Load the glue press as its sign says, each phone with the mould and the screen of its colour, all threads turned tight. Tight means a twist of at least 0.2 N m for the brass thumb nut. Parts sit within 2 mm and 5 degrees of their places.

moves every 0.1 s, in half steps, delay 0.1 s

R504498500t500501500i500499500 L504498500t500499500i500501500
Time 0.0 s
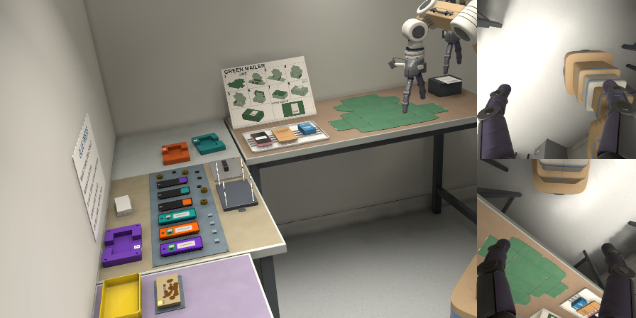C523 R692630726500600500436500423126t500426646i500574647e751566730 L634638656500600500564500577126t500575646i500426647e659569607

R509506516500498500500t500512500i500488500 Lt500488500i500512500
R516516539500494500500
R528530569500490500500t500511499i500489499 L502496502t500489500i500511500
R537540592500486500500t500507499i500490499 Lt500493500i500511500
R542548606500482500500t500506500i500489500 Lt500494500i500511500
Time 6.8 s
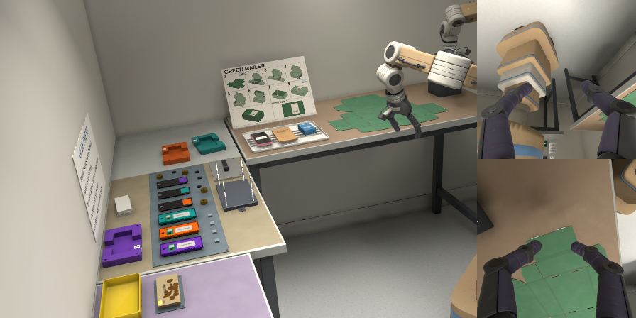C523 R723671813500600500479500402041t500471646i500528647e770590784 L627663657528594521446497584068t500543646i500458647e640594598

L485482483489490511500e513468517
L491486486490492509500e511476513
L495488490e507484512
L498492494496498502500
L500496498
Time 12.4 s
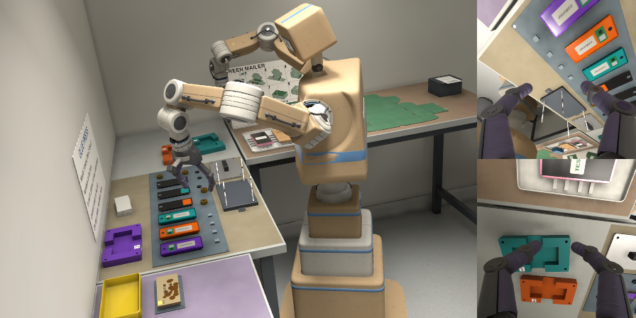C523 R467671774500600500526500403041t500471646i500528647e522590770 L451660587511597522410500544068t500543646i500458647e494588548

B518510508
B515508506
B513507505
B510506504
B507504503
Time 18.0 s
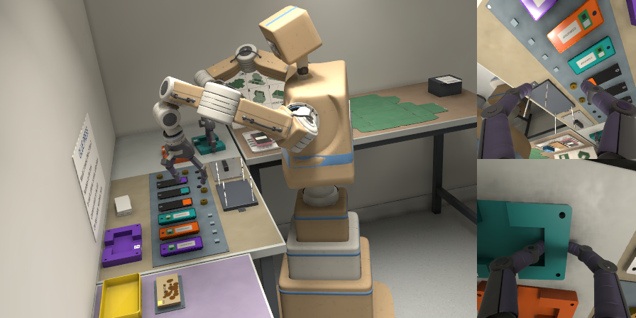C523 R451699764500600499530499405024t500479645i500520646e502608769 L447660601511597522409500541068t500543646i500458647e482588550

R504474498
R506454492500496500500
R507436482502488500500
R513426449502466502500
R524426417502446502500
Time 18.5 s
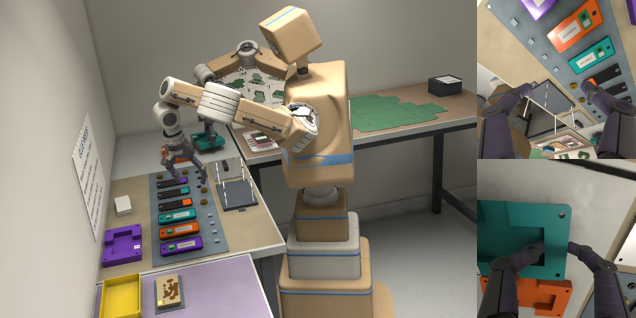C523 R451688761500600499536499407024t500479645i500520646e504600768 L447660602511597522409500541068t500543646i500458647e482588550

R531444396504432502500
R532462390504424502500
R530472388502420502500
R528474392502420502500
R529476400502420502500
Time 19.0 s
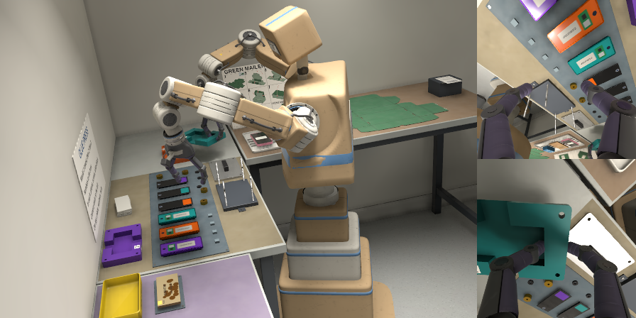C523 R457678737498600501581502442024t500479645i500520646e504592762 L447660601511597522409500541068t500543646i500458647e482588550

R527476406500422502500
R525476411498420502500
R524478417498420502500e495474452
R524478421498420504500
R522480425498422504500
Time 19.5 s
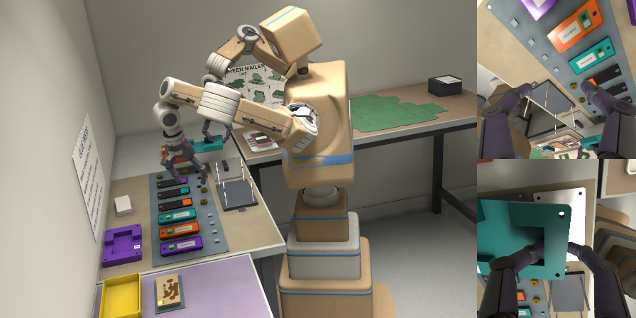C523 R464672710497600499598503518024t500479645i500520646e502584748 L447660601511597522409500541068t500543646i500458647e482587550

R522480429498422502500
R521482435498424502500
R519482435498420502500
R519482437496422502500
R519482437496422502500
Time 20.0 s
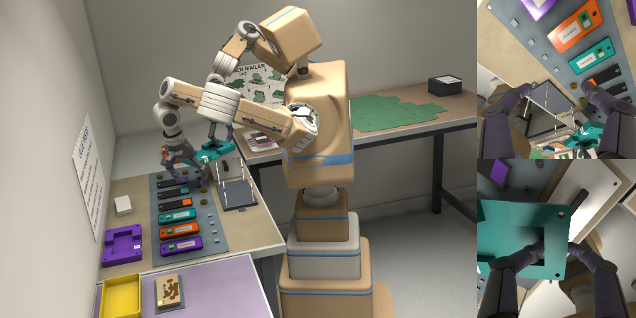C523 R469668691498600497562504578024t500479645i500520646e502580736 L447660601511597522409500541068t500543646i500458647e482587550

R517482439496422502500e508484456
R517482441496424502500e510486453
R515486447496432502500e508492460
R516494455496442500500e502498464
R512500465496456500500
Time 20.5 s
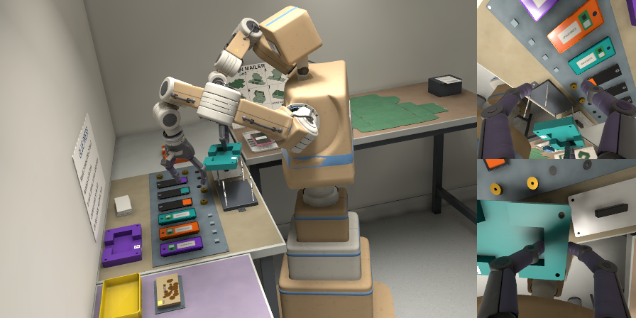C523 R472665677500600494506506600024t500479645i500520646e504577726 L447660601511597522409500541068t500543646i500458647e482588550

R507508480498472500500
R506514492498486500500
R504510498496494500500
hold
hold
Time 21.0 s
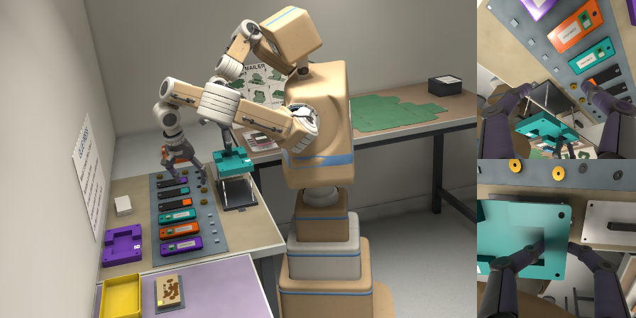C523 R474668671501600493481507598024t500479645i500520646e503578722 L447660601511597522409500541068t500543646i500458647e482587550

hold
hold
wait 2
R502496504
hold
hold
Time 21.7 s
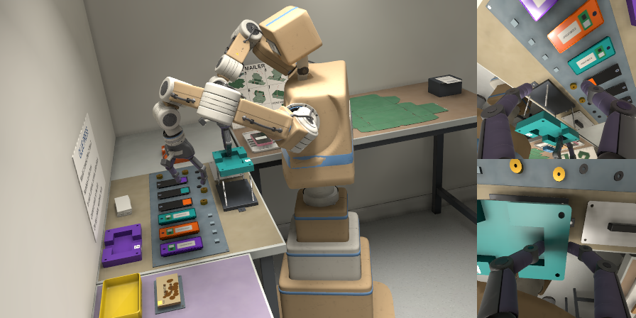C523 R474668671501600493481507598024t500479645i500520646e503578722 L447660601511597522409500541068t500543646i500458647e482587550

hold
R502504500
R500510500500502500500
R500512500
R500508500500500500500
R500504500
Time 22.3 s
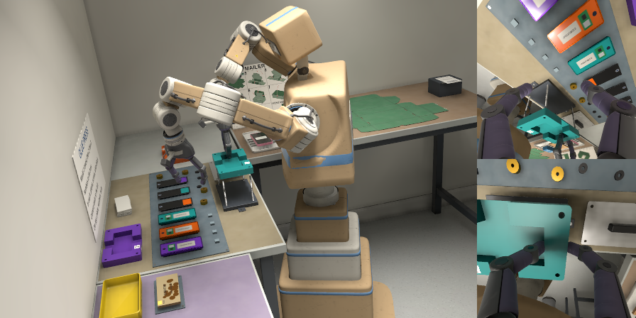C523 R473671671501600494482506598024t500479645i500520646e502579721 L447660601511597522409500541068t500543646i500458647e482587550

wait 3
Rt500527487i500462480
hold
hold
R504502502500500502500
R504506504
R504508504
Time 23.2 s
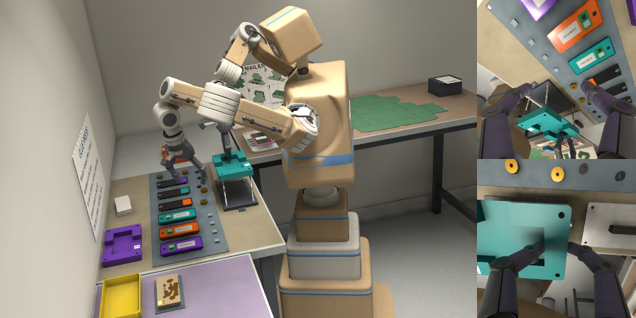C523 R473672671501600495482505598024t500479645i500520646e502580720 L447660601511597522409500541068t500543646i500458647e482587550

R502506502
R502504502
hold
hold
hold
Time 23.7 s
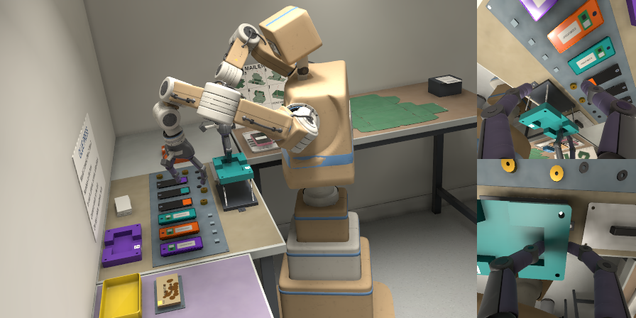C523 R473674671500600495482505598024t500479645i500520646e501581720 L447660601511597522409500541068t500543646i500458647e482587550

hold
R504520502
R504544502
R502560502
R504568502
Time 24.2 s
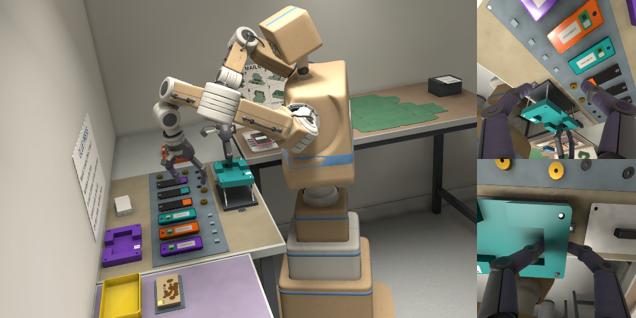C523 R473680671500600495482505598024t500479645i500520646e499583720 L447660601511597522409500541068t500543646i500458647e482587550

R504566504
R504560506
R504552508
R500498502498500500500t500524491
hold
